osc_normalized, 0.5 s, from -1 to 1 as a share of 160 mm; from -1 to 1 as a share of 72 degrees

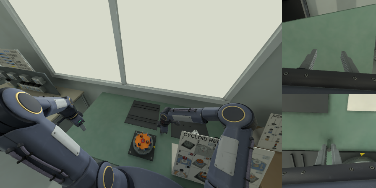R 453 -42 56, 0 0 -100, -99 -12 0, 11. L 278 500 181, 0 0 -100, 26 97 0, 60. Base. Camera 55 23 762, 73 19 -65, 25 -97 0

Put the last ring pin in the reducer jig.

[-0.005, 0.006, 0.191, 0.000, 0.000, 0.000, 1.00, 0.000, 0.000, 0.000, 0.000, 0.000, 0.000, -0.08, 0.000, 0.000, 0.000]
